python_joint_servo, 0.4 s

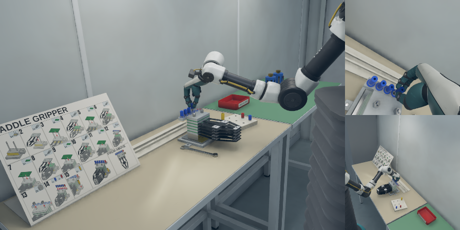R joints 26 14 86 -11 -79 34, 560 -393 1000, 5 -5 -100, 78 -62 7, 5, tips 17 36 124, 25 55 125, 7 56 125, -10 43 56, -22 41 51. Torso joints 463. Base. Camera 383 853 1394, 20 -92 -33, -98 -19 -7
arm.servo_j([0.453, 0.238, 1.504, -0.197, -1.375, 0.602])
arm.gripper.move(0.005)
arm.move_thumb(0.017, 0.036, 0.124)
arm.move_index(0.025, 0.055, 0.125)
arm.move_middle(0.007, 0.056, 0.125)
arm.move_ring(-0.010, 0.043, 0.056)
arm.move_little(-0.022, 0.041, 0.051)
torso.move(0.463)
base.move(0.000, 0.000, 0.000)

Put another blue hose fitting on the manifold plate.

arm.servo_j([0.440, 0.229, 1.484, -0.215, -1.338, 0.612])
arm.gripper.move(0.000)
arm.move_thumb(0.019, 0.054, 0.118)
arm.move_index(0.022, 0.046, 0.121)
arm.move_middle(0.006, 0.047, 0.120)
arm.move_little(-0.021, 0.041, 0.050)
